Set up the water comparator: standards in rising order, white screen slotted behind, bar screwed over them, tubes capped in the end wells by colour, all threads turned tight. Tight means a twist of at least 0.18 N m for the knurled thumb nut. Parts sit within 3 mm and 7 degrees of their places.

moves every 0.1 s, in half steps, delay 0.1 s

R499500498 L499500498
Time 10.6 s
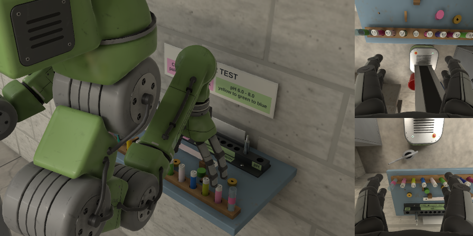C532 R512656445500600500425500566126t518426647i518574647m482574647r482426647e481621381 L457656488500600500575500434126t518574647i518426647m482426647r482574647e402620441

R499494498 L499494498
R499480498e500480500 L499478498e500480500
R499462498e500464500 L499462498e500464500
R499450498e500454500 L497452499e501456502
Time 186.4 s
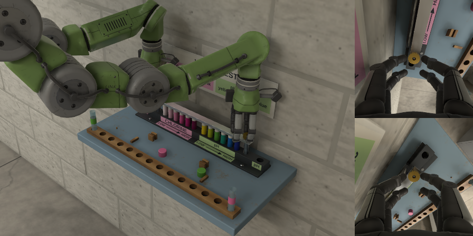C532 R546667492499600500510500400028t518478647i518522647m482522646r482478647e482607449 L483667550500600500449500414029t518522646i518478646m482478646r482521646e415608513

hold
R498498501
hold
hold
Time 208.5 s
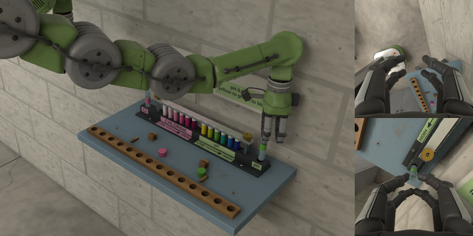C532 R565664484500600500511500599012t519486646i518514646m482505643r482493643e496598449 L415652566500600500587500549034t519525647i518475647m482475647r482525647e371605504

hold
hold
hold
R496504500
R496510502
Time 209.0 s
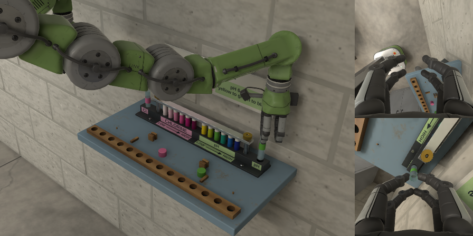C532 R565663484500600500511500599012t519486646i518514646m482505643r482493643e495599449 L415652566500600500587500549034t519525647i518475647m482475647r482525647e371605504

R496518500
R497524499
R497526497
R497520497
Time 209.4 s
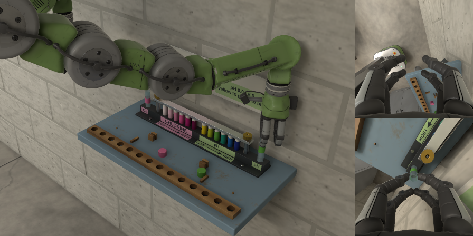C532 R565668484500600500511500599012t519486646i518514646m482505643r482493643e496598449 L415652566500600500587500549034t519525647i518475647m482475647r482525647e371605504

R497508499
hold
hold
Rt500510496i500487495m500494497r500506497
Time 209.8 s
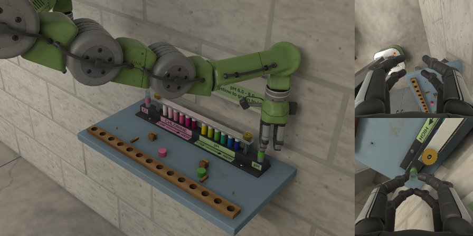C532 R565670484500600500511500599012t519486646i518514646m482505643r482493643e496598449 L415652566500600500587500549034t519525647i518475647m482475647r482525647e372605504

R497496499t500503499i500496499m500498499r500502499
Rt500499500i500501500m500501500r500499500
R497494497t500498500m500501500r500499500
R495480498t500498500i500501500m500502500r500498500
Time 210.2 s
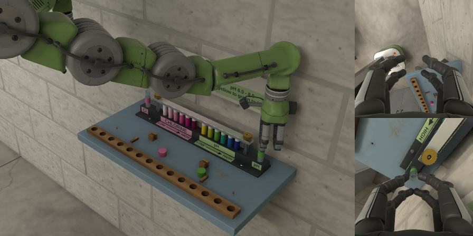C532 R565670484500600500511500599015t519484647i518516647m482506644r482492644e496598449 L415652566500600500587500549034t519525647i518475647m482475647r482525647e372605504

R491464495t500498500i500502500m500502500r500498500
R474454485500504500500t500495500i500505500m500508501r500493501
R451460473500510500500t500493500i500508500m500513502r500488502
R432482468500522500500m500513502r500488502
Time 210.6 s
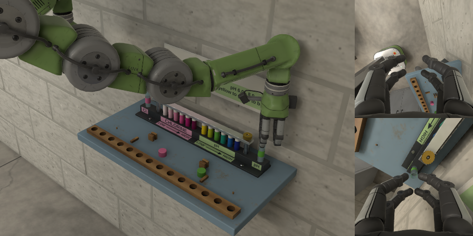C532 R562663482500600500513500599022t519480647i518519647m482511644r482488644e491606446 L415652566500600500587500549034t519525647i518475647m482475647r482525647e371605504

R420504467501530502500m500510502r500491502
R424524474499536503500
R432534484499538503500r500497501
R438538492499538503500
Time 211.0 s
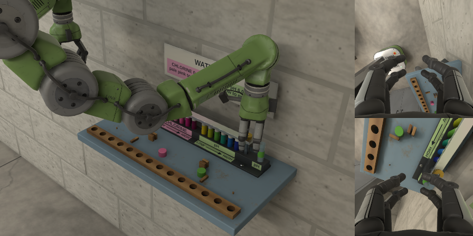C532 R547665476500600500534499594032t519476647i518524647m482523646r482477646e478619441 L415652566500600500587500549034t519525647i518475647m482475647r482525647e372605504

R440538491498536501500m500501500
R440536491500536500500r500499500
R437536490500538500500
R437536490501538502500
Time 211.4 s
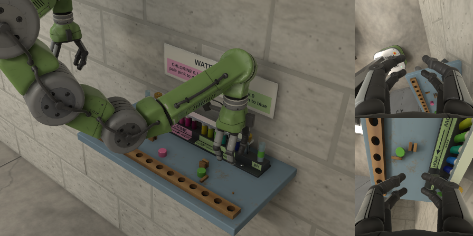C532 R535673475501600500558500582032t519476647i518524647m482524647r482476647e467628437 L415652566500600500587500549034t519525647i518475647m482475647r482525647e372605504

R440536491501536502500
R449532493500530500500
R463526494500522500500
R481514495500512500500
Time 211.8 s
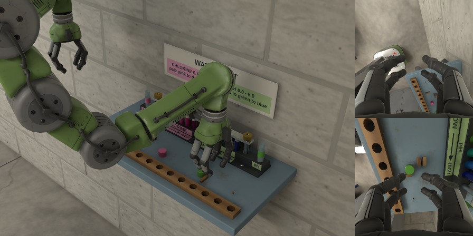C532 R523680473500600500575500566032t519476647i518524647m482524647r482476647e458633433 L415652566500600500587500549034t519525647i518475647m482475647r482525647e372605504

hold
R497500499
hold
hold
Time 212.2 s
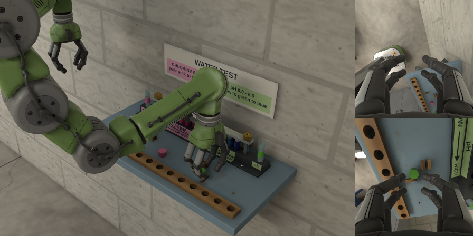C532 R522681473500600500578500563032t519476647i518524647m482524647r482476647e457634433 L415652566500600500587500549034t519525647i518475647m482475647r482525647e372605504

hold
hold
R500498500
R502498499
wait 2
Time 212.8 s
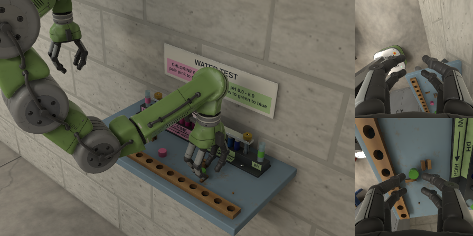C532 R522682473500600500578500563032t519476647i518524647m482524647r482476647e458634433 L415652566500600500587500549034t519525647i518475647m482475647r482525647e372605504

hold
R499510498
R501522497
R501524497
R499516498
